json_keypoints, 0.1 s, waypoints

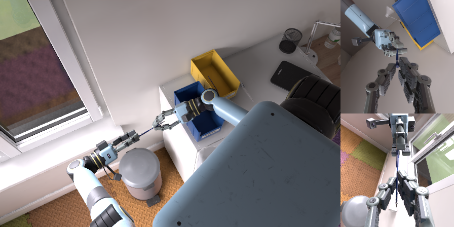R 415 -144 171, 46 83 -33, 76 -17 62, 2. L 435 -62 185, -18 -98 -5, 63 -8 -78, 6. Camera 33 167 1171, 33 -34 -88, -74 -68 -2
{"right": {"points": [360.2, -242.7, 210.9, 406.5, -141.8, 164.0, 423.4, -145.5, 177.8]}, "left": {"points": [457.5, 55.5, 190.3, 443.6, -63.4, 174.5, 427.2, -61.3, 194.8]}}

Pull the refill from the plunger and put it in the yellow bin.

{"right": {"points": [358.7, -250.6, 210.3, 405.7, -149.8, 164.1, 421.1, -153.2, 176.7]}, "left": {"points": [457.9, 55.7, 190.9, 442.1, -62.9, 177.3, 429.6, -61.3, 192.8]}}
